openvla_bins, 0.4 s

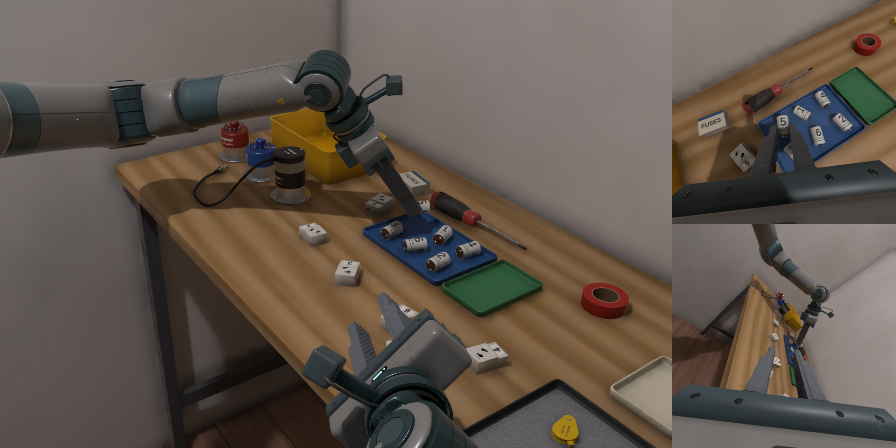R 40 102 753, -9 -27 96, 69 -71 -14, 33. L 121 -33 1164, 54 68 49, 18 48 -86, 20. Camera 1392, 1 -87 -49

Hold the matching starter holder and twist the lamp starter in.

141 109 163 122 134 112 66 114 120 94 127 179 149 0
